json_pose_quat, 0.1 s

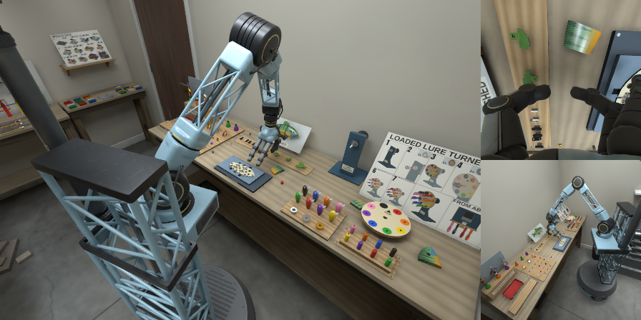R 664 -161 54, -2 1 -100, -93 37 2, 33, tips 0 -30 157, 30 124 157, 0 27 160, -30 125 157. Base. Camera -332 -458 773, 73 35 -59, 40 -92 -4
{"arm": {"position": [0.664, -0.161, 0.054], "rotation": [0.006, 0.563, -0.826, -0.008], "gripper": 0.033, "thumb": [0.000, -0.030, 0.157], "index": [0.030, 0.124, 0.157], "middle": [0.000, 0.027, 0.160], "ring": [-0.030, 0.125, 0.157]}, "base": [0.000, 0.000, 0.000]}

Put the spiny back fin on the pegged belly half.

{"arm": {"position": [0.714, -0.179, 0.047], "rotation": [-0.001, 0.567, -0.824, -0.003], "thumb": [0.000, -0.030, 0.158]}}
